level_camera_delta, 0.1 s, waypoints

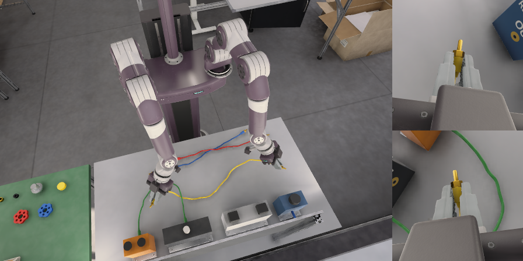R -219 956 248, -34 81 -48, -83 -2 55, 12. L 324 958 394, 53 81 -25, -42 0 -91, 12. Base. Camera 1073, -4 85 52, 100 5 0

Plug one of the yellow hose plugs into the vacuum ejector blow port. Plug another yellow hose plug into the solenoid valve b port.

R527496459501437499489 L425496434501567501488 B500500500
